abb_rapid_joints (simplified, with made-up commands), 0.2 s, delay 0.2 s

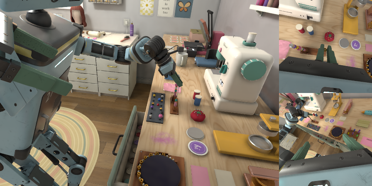R joints 36 81 59 136 -55 94 35, 268 -319 410, 62 48 -62, 49 -86 -17, 110. L joints 88 28 -54 103 -138 90 43, 617 126 167, 63 -12 -77, -22 -98 -3, 11. Torso joints 440. Base. Camera 406 -601 529, 3 86 -50, 100 -1 4
T_ROB_R: MoveAbsJ [35.9,81.0,59.1,136.0,-54.6,93.7,34.6], v10, fine, tool0;
T_ROB_R: g_MoveTo 110.0;
T_ROB_L: MoveAbsJ [88.0,28.4,-54.3,103.2,-138.5,89.7,43.2], v10, fine, tool0;
T_ROB_L: g_MoveTo 11.2;
Set_torso [440.5];
Set_base [0.0,0.0,0.0];

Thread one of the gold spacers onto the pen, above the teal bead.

T_ROB_L: MoveAbsJ [86.1,28.9,-55.1,103.2,-139.9,87.7,43.4], v80, fine, tool0;
T_ROB_L: g_MoveTo 8.6;
Set_base [-0.1,0.1,0.0];
